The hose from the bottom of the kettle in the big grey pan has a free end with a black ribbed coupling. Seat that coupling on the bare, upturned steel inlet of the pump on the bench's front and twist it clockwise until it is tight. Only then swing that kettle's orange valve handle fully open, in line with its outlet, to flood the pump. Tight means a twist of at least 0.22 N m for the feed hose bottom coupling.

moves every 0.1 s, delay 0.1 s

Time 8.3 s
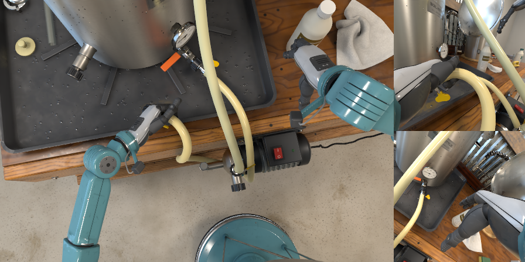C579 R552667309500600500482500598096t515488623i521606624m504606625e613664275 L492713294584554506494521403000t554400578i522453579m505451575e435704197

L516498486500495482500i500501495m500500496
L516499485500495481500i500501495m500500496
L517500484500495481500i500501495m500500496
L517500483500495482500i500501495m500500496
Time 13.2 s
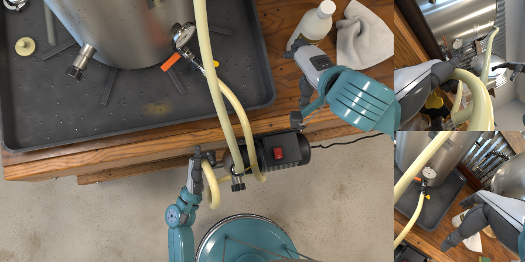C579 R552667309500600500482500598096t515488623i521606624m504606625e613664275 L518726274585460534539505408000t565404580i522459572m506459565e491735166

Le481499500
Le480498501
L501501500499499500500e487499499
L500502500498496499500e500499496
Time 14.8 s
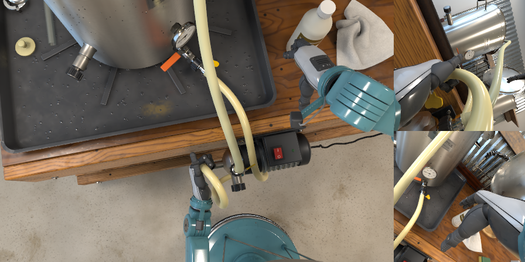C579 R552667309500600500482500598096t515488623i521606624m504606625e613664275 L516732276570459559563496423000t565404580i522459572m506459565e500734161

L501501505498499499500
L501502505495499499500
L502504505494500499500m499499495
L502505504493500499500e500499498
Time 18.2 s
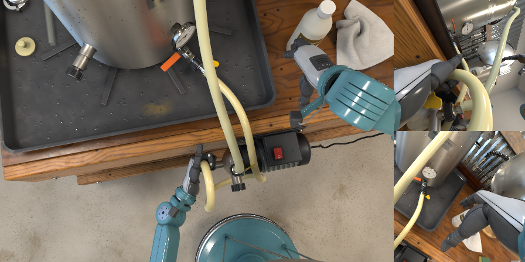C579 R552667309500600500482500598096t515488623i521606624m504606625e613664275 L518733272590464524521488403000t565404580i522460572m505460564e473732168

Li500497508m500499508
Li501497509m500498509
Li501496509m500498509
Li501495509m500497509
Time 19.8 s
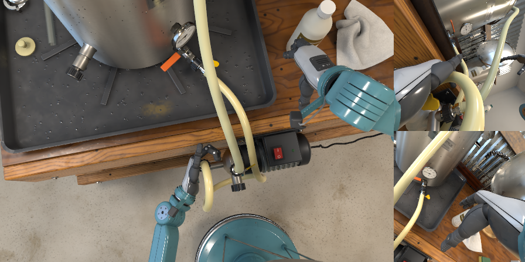C579 R552667309500600500482500598096t515488623i521606624m504606625e613664275 L518732272592466521518489402000t564404580i521441606m504436607e470731169

L492500501500511509500i500498504m500495505
L490499502500513511500i500497504m500497504
L491499502500515512500i500497504m500497504
L492498503501516512500i500497504m500497504
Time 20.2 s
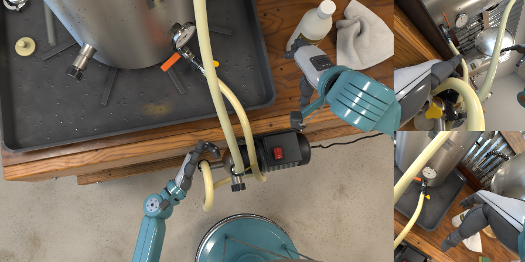C579 R552667309500600500482500598096t515488623i521606624m504606625e613664275 L515732272598479505503491400000t564404580i521438611m505430613e457726178

L492497503503516511500i500497503m500497504
L493497503503515511500i500497503m500497504
L494497503504515511500i500497503m500496504
L495497503504516511500i500497503m500496503
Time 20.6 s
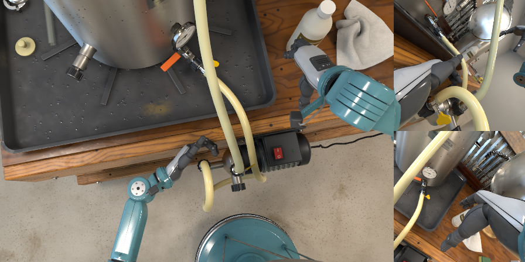C579 R552667309500600500482500598096t515488623i521606624m504606625e613664275 L512731272598495482482493402000t564404580i521434615m505426618e449720189

L495497504505516511500i500497503m500496503
L495497504506515511500i500496503m500496503
L496497503506515510500i500496503m500496503
L497497503507516510500i500496503m500496503
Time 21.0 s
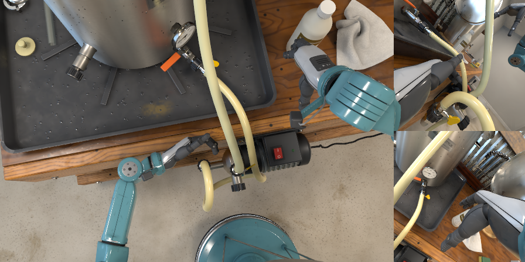C579 R552667309500600500482500598096t515488623i521606624m504606625e613664275 L510731273591512460460496408000t564404580i521430619m505420622e447715201

L497497503507516509500i500496502m500496503
L497497503508515509500i500496502
L497498503508515508500i500495502
L497498503509516508500
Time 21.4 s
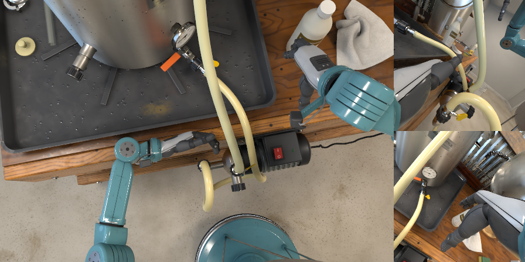C579 R552667309500600500482500598096t515488623i521606624m504606625e613664275 L508730273577529443441499419000t564404580i521425622m504416625e449709213

L498498503509516508500i500496502
L498498503510516507500i500496502
L498499503510515506500i500496501
L498500502510515506500i500496501
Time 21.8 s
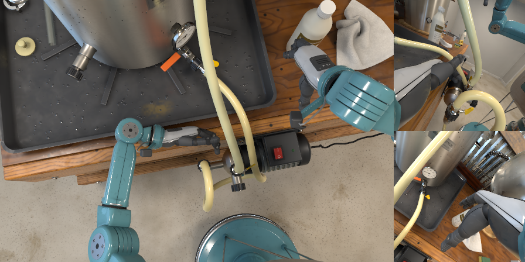C579 R552667309500600500482500598096t515488623i521606624m504606625e613664275 L506730274558545432423502436000t564404580i521419625m504416625e453704223

L498501501511515505500
L499501501510514504500
L499502501508511503500
L500501501505506502500e501493506
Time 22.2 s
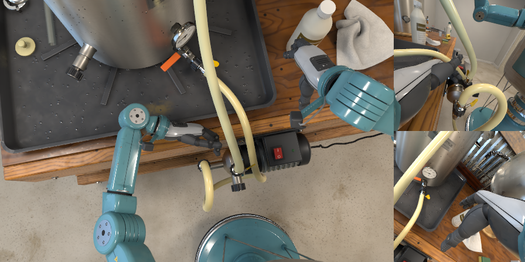C579 R552667309500600500482500598096t515488623i521606624m504606625e613664275 L505731275540558429412505453000t564404580i521416626m504416625e457700230

hold
hold
hold
Lt501501501
Lt506512509i500495500m500497500
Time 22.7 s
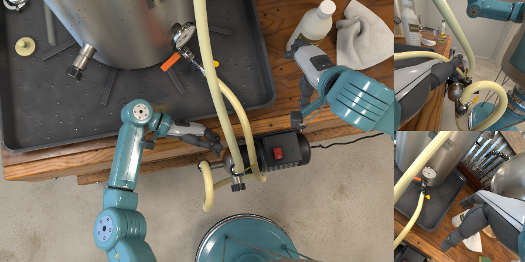C579 R552667309500600500482500598096t515488623i521606624m504606625e613664275 L505731275537561430410505457000t564404580i521416626m504416625e457699230

Lt510544528i501487501m500491501
Lt489575541i502485500m501483500
Lt450593535i502487499m502482500
Lt447570519m502486499
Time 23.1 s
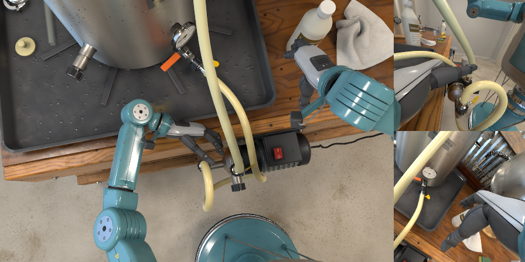C579 R552667309500600500482500598096t515488623i521606624m504606625e613664275 L505731275537561430410505456054t559470621i523401626m505401626e457699230

Lt461540503i501495499
Lt483517497i501496499
Lt491507498
hold
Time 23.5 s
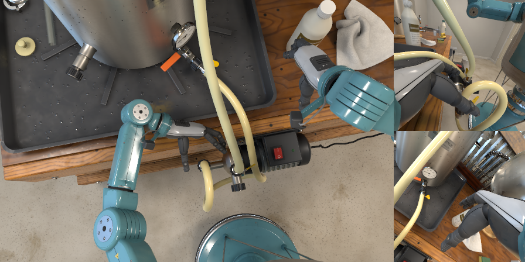C579 R552667309500600500482500598096t515488623i521606624m504606625e613664275 L505731275537561430410505456096t518511624i524395624m506394625e457699230

L500500500500501500500t497494501i500503501m500503500
L501502499502502501500t499489501i500509501m500509500
L501503499504503501500t500487501i500512501m500512500
L501504499505505501500t500489500i500512500m500512500
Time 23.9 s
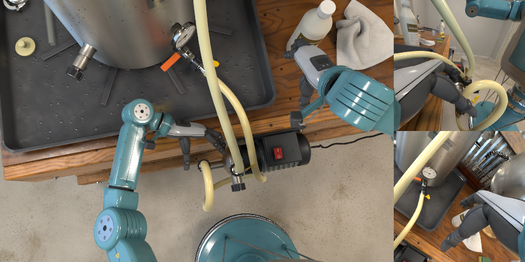C579 R552667309500600500482500598096t515488623i521606624m504606625e613664275 L505732274535563431409505459086t515504624i524403626m506401625e457699230

L501505499506506501500i500510499m500512500
L501507498507508502500t500497499i500511500m500512500
L501508498509509502500t500499498i500512500m500512500
L502508498510509501500t500493499i500511500m500512500
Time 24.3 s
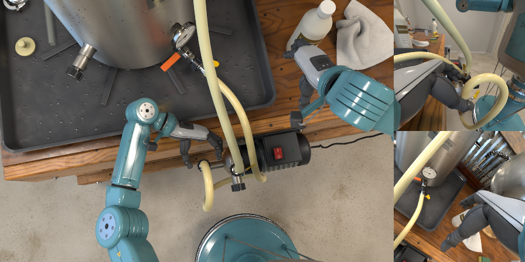C579 R552667309500600500482500598096t515488623i521606624m504606625e613664275 L505735274526571434405507470065t515496625i524417625m506416625e458698232

L502508497511509501500t500489500i500505500m500505500
L502508497510510500500t500489500i500504500m500505500
L501509497510510500500t500497500i500503500
L501509498510509500500t500489499i499509499m500509498
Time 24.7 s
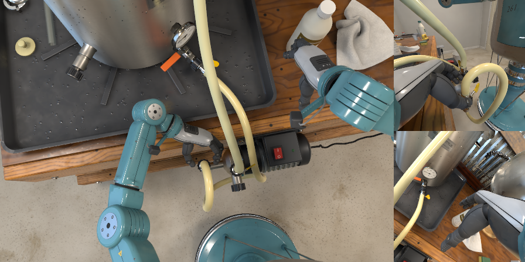C579 R552667309500600500482500598096t515488623i521606624m504606625e613664275 L505739273517580443402510485047t515485625i524424625m506423625e459699232

L500509497510509499500t500497500i500501500m500501500
L501508497510509498500t500492499i500503499m500503499
L501509497510509499500t500501500i501496500m500496501
L501509497510509498500
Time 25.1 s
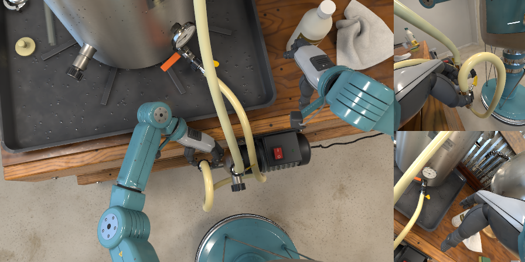C579 R552667309500600500482500598096t515488623i521606624m504606625e613664275 L505743272511588454401513500037t516479624i524427625m506427625e458700230

L500509497510509498500i500497501
L500509497510509497500
L501509496509509497500
L500509497509509497500t500501500
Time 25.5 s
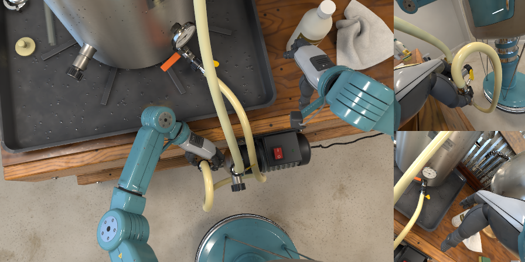C579 R552667309500600500482500598096t515488623i521606624m504606625e613664275 L505747271509593465403516516043t515482624i524424626m506424625e458702228

L500508497508508497500
L500505498505505497500
hold
hold
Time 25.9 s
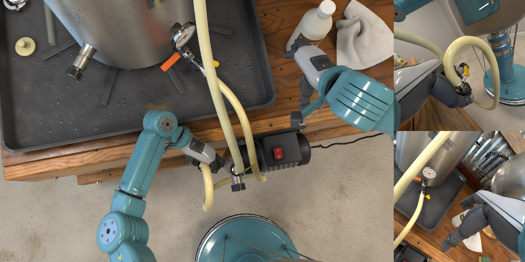C579 R552667309500600500482500598096t515488623i521606624m504606625e613664275 L506750271510595472405518525043t515482624i524424626m506424625e457703227

Li500501500
Lt500495500i500506500m500505500
hold
Lt500499500i500506500m500505500
Lt500501500i500506500m500505500
Li500501500m500505500
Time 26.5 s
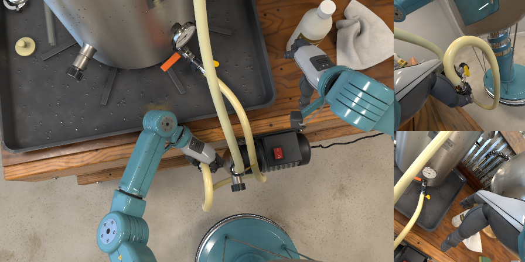C579 R552667309500600500482500598096t515488623i521606624m504606625e613664275 L505750271510595472405517525036t515481624i524430626m506430625e457703227

Lm500505500
Lt500498500i500503499m500501500
Lt501486498i499510498m500505498
Lt501477495i498514497m500509496
Lt501477495m500510496
L500500500500497500500t502477494i498514496m499511496
L499501500500493500500t502476494
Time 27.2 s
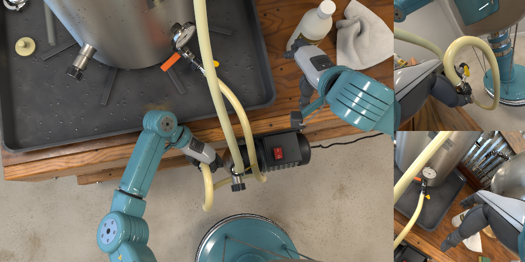C579 R552667309500600500482500598096t515488623i521606624m504606625e613664275 L506750271510595472405517524032t515480624i524432626m507433625e457703227

L499501500500489500500i498515496m499511496
L499501500500484500500t503474493i498516495m500512495
L499502500500481500500t504471492i498517495m500514495e482504480
L499502500500480500500t504469490i498518494m500515494
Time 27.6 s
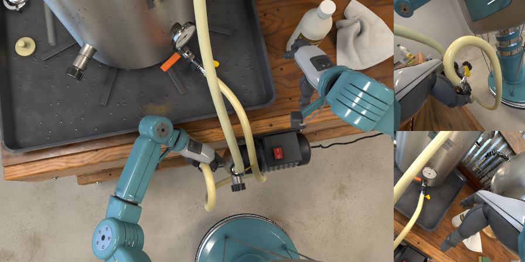C579 R552667309500600500482500598096t515488623i521606624m504606625e613664275 L505750271515595474402517506031t514479624i524433626m506433625e451705221

L499502500500480500500
L499502499500480499500
L499502499500480499500t505469490
L500503499500481500500
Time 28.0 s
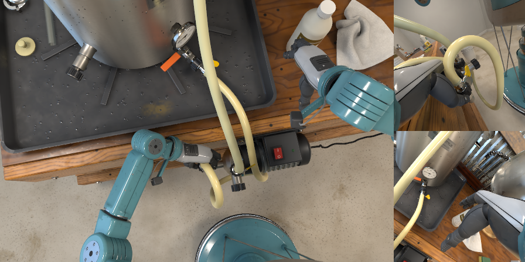C579 R552667309500600500482500598096t515488623i521606624m504606625e613664275 L505750271522596480404517477031t514479624i525433626m507433625e445707211

L500503499500481500500
L500503499500480500500
L500503499500480500500
L500502499500480500500
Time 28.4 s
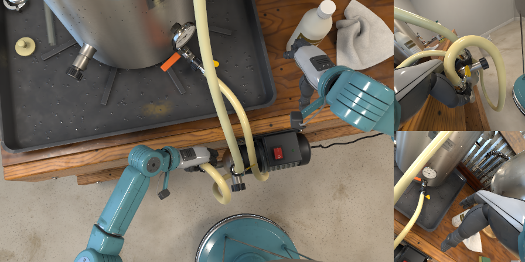C579 R552667309500600500482500598096t515488623i521606624m504606625e613664275 L505750271526596487414516451031t514479624i525433626m507433625e441708203

L500502499499480500500t506469490i496518494
L501503499499480501500
L501503499499480501500
L501503499499480501500
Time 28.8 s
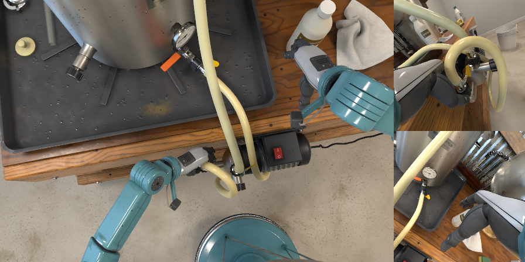C579 R552667309500600500482500598096t515488623i521606624m504606625e613664275 L505750271527596494431515429031t514479624i525433626m507433625e438708196

L500503499499480500500t507469490
L500503499499480500500
L501503499499480501500
L501503500498480501500t509469490
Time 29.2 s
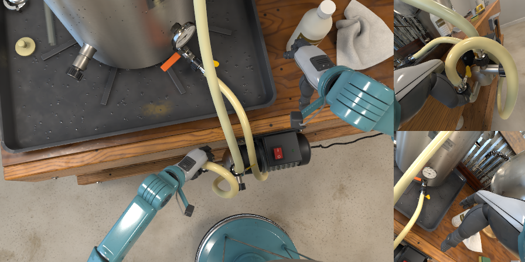C579 R552667309500600500482500598096t515488623i521606624m504606625e613664275 L505750271527596500454513412031t513479624i524433626m507433625e439711191

L500503500498480501500
L500503500498480501500
L500503499498480500500
L500503499498479500500t511468490
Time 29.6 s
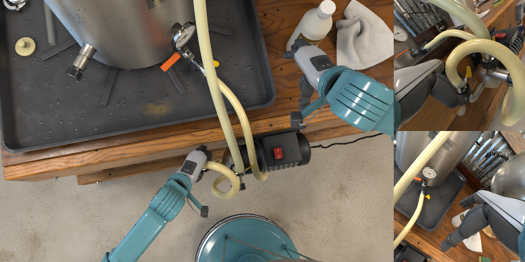C579 R552667309500600500482500598096t515488623i521606624m504606625e613664275 L505750271525597505480511403031t512479624i525434625m507433625e445717187

L501503499498479500500
L501502499498479500500
L501502500498479500500
L501502500498479500500t513468490
